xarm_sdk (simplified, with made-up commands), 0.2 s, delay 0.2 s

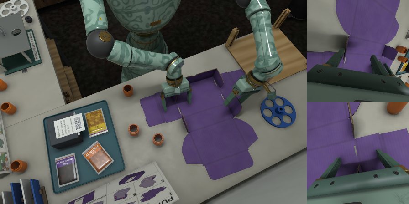R 559 -83 18, 50 -6 -87, -12 -99 0, 107. L 671 120 91, 13 -39 -91, -9 -92 38, 80. Camera 851 -346 907, -36 18 -92, 42 91 1
right.set_servo_cartesian([559.2, -82.7, 18.1, -179.9, -30.0, -6.7])
right.set_gripper_position(829)
left.set_servo_cartesian([671.5, 120.4, 91.3, 157.6, -8.8, -2.3])
left.set_gripper_position(617)

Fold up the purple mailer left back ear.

right.set_servo_cartesian([558.4, -83.4, 6.6, -179.5, -30.0, -7.0])
left.set_servo_cartesian([667.6, 80.8, 50.0, 152.0, -10.1, -1.0])
left.set_gripper_position(378)
